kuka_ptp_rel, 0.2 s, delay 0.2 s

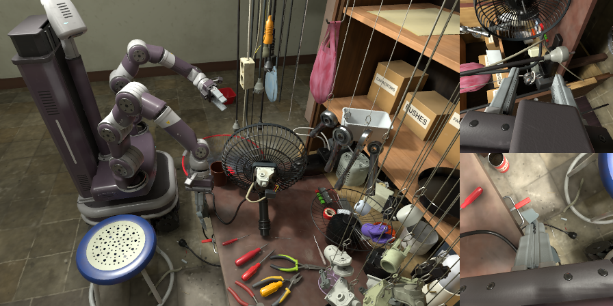R joints 25 -2 27 110 -32 46 -73, 316 -403 76, -11 -37 -92, -94 33 -2, 2. L joints 6 -6 33 100 -91 -59 -47, 490 38 241, 48 -82 -32, 6 39 -92, 50. Torso joints 82. Camera 280 -1108 915, 16 75 -64, 98 -20 0

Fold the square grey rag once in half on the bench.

R: PTP_REL {A1 1.04, A2 0.21, A3 0.20, A4 0.46, A5 3.22, A6 -7.45, A7 -5.66}
R: GRIP(0.0)
